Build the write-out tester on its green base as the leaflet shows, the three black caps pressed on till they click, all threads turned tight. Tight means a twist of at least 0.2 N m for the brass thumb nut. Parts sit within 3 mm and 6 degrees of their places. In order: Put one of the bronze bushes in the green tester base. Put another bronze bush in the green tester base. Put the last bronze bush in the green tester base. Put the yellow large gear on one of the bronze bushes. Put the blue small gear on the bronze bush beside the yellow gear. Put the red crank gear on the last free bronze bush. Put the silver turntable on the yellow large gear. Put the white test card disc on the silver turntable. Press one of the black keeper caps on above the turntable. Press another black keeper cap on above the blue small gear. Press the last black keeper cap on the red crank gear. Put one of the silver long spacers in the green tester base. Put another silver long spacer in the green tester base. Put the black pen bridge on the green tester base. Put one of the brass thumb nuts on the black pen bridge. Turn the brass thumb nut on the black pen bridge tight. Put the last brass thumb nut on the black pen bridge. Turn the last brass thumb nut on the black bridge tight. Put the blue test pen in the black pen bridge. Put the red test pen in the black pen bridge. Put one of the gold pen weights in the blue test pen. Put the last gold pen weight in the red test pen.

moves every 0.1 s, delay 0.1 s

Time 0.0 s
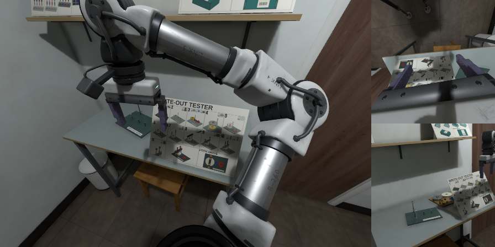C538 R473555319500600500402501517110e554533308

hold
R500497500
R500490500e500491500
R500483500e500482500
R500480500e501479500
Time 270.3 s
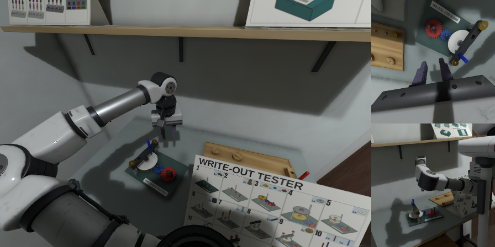C538 R490595347500600501401500484030e427550283

R553502488e517490525
R553502488e520489527
R553501488e523491530
R553502487e525505537
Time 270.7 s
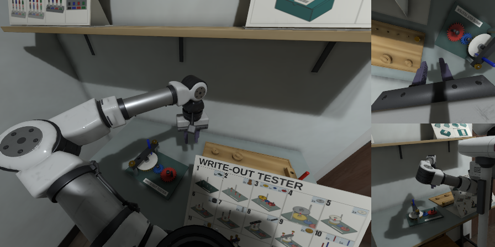C538 R513596342500600501401500484030e436545295

R553502488e528505537
R553502488
R553501488e537500535
R554501488e539507537
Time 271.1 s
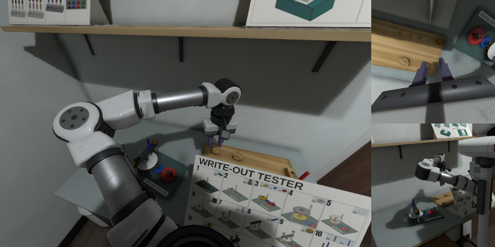C538 R537597336500600501401500484030e450546311

R553502488
R553502488
R553501487e548507528
R553501488e550511526
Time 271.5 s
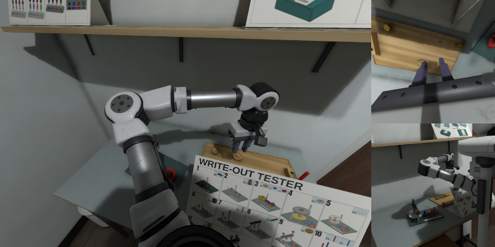C538 R560597331500600500401500484030e470547325

R553503488
R553502488
R553501487
R553501488
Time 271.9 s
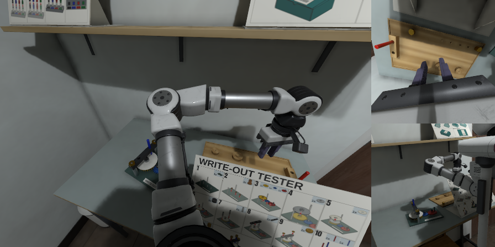C538 R583598325500600500401500484030e493547331

R553502488
R551501488
R549501489500500499500
R543501491
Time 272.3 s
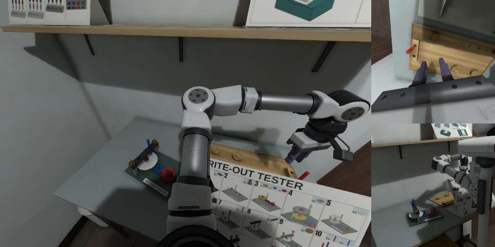C538 R605599320500600499401500484030e516547331

R536501493
R527501494
R518500496
R510500498
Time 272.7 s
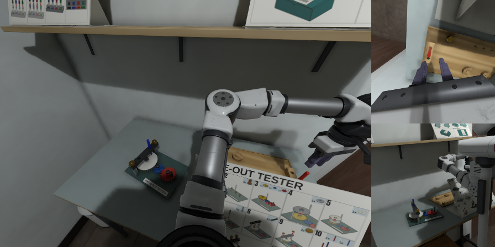C538 R618599317500600499401500484030e528548329

hold
hold
R500500500
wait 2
Re499492497
